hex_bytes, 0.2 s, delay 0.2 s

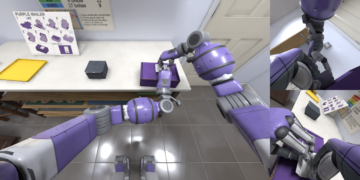R 188 398 440, 10 99 11, -90 5 43, 15, tips 15 32 124, 21 61 125, 4 62 126, -13 63 122. L 170 383 391, 8 41 91, -3 91 -40, 12, tips 15 -33 124, 24 -60 125, 7 -60 125, -10 -40 66. Base. Head 0 56. Camera 492, 0 83 56, 100 0 0

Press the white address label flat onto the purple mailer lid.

80580880A800800800D6C800800800800800800800800800800800800800800800800800800E0F800800800800800800800800800800800800800800800800800
